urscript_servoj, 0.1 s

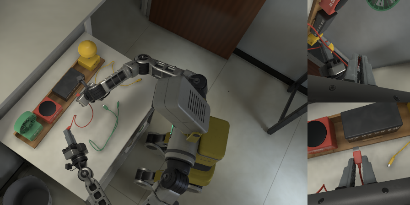R joints 72 19 -69 86 -139 95 -107, 579 -87 124, 51 -14 -85, -26 -97 0, 15. L joints 38 52 -50 104 -24 7 -150, 554 126 189, 69 -73 5, 39 43 82, 7. Torso joints 330. Base. Camera 214 473 1516, 0 -42 -91, -96 -27 12
servoj([1.2623, 0.3254, -1.2106, 1.5051, -2.4281, 1.6545, -1.8741]) # right
rq_move(221) # right
servoj([0.6583, 0.9125, -0.8641, 1.8130, -0.4189, 0.1176, -2.6136]) # left
rq_move(239) # left
set_torso([0.330])
set_base([0.000, 0.000, 0.0000])

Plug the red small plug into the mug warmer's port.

servoj([1.2509, 0.3192, -1.2217, 1.4571, -2.4409, 1.6065, -1.8929]) # right
rq_move(255) # right
servoj([0.6136, 0.8220, -0.7513, 1.7123, -0.4861, 0.3023, -2.6830]) # left
rq_move(255) # left
set_base([0.000, 0.000, -0.0002])
